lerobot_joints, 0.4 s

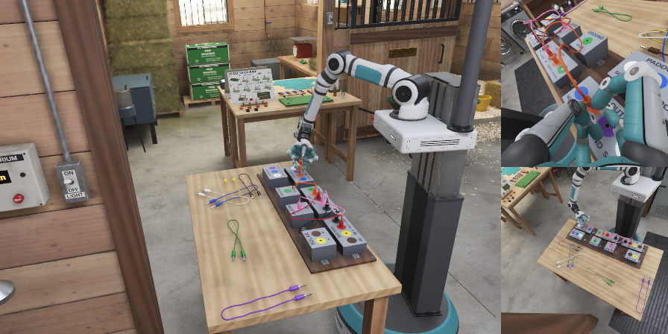R joints 49 70 86 49 75 3, 479 -200 101, 23 84 -50, 17 -54 -83, 29, tips 0 28 101, 26 -8 108, 11 17 147, -15 12 148, -26 -8 108. Torso joints 882. Base. Camera 735 1490 891, 0 -91 -42, -100 3 -5
{"j1.pos": 48.7, "j2.pos": 70.1, "j3.pos": 86.0, "j4.pos": 48.7, "j5.pos": 75.0, "j6.pos": 2.9, "grip.pos": 18, "thumb_x.pos": 0.0, "thumb_y.pos": 27.9, "thumb_z.pos": 100.5, "index_x.pos": 25.9, "index_y.pos": -8.2, "index_z.pos": 108.2, "middle_x.pos": 10.6, "middle_y.pos": 17.2, "middle_z.pos": 147.2, "ring_x.pos": -14.9, "ring_y.pos": 12.0, "ring_z.pos": 147.7, "little_x.pos": -25.9, "little_y.pos": -8.3, "little_z.pos": 108.2, "t1.pos": 881.6, "forward.pos": 0.0, "left.pos": 0.0, "turn_left.pos": 0.0}

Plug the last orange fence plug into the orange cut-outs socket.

{"j1.pos": 48.6, "j2.pos": 70.3, "j3.pos": 85.9, "j4.pos": 48.8, "j5.pos": 74.7, "j6.pos": 2.8, "grip.pos": 9, "thumb_x.pos": 0.0, "thumb_y.pos": 28.0, "thumb_z.pos": 100.5, "index_x.pos": 25.7, "index_y.pos": -8.1, "index_z.pos": 108.4, "middle_x.pos": 8.3, "middle_y.pos": 19.0, "middle_z.pos": 145.8, "ring_x.pos": -12.9, "ring_y.pos": 14.2, "ring_z.pos": 146.7, "little_x.pos": -26.0, "little_y.pos": -8.2, "little_z.pos": 108.1, "t1.pos": 881.7, "forward.pos": 0.1, "left.pos": 0.0, "turn_left.pos": 0.0}
